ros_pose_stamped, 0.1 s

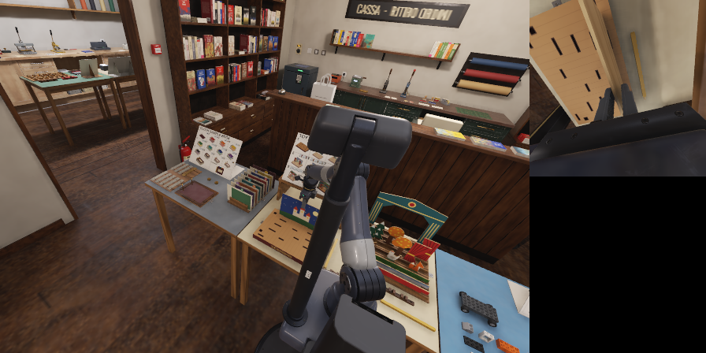R 475 326 152, 0 0 -100, 100 -4 0, 16. Base. Camera -453 137 972, 73 36 -58, 49 -87 9
pose: {position: {x: 0.4751, y: 0.3259, z: 0.1515}, orientation: {x: -0.720, y: -0.694, z: 0.000, w: 0.003}}
gripper: {position: 0.0155}
base: {forward: 0.0000, left: 0.0000, turn_left: 0.000}

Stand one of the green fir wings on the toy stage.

pose: {position: {x: 0.4749, y: 0.3241, z: 0.1625}, orientation: {x: -0.720, y: -0.694, z: -0.001, w: 0.003}}
